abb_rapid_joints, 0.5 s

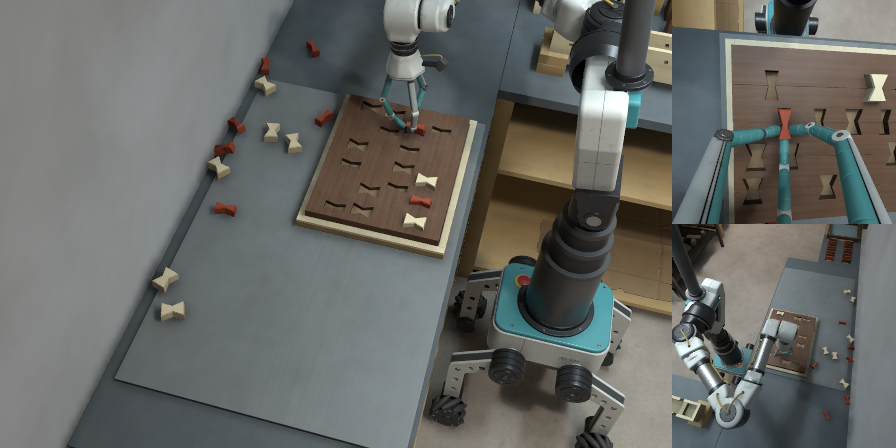R joints 97 42 -80 129 103 -93 27, 449 -63 863, -15 9 -98, 48 88 1, 10, tips 0 -12 199, 11 8 199, -8 5 198. Torso joints 227. Base. Camera 257 1370 2259, 15 -61 -78, -96 -27 2
MoveAbsJ [97.5,41.8,-79.8,129.3,103.3,-93.0,27.2], vmax, fine, tool0;
g_MoveTo 10.4;
Set_thumb [0.0,-11.6,199.1];
Set_index [11.2,7.5,199.2];
Set_middle [-8.3,5.2,198.5];
Set_torso [227.5];
Set_base [0.0,0.0,0.0];

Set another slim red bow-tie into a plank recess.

MoveAbsJ [97.3,41.8,-80.0,129.3,103.0,-92.9,27.3], vmax, fine, tool0;
g_MoveTo 16.4;
Set_thumb [0.0,-15.1,198.8];
Set_index [14.5,9.5,198.9];
Set_middle [-11.2,6.6,198.1];
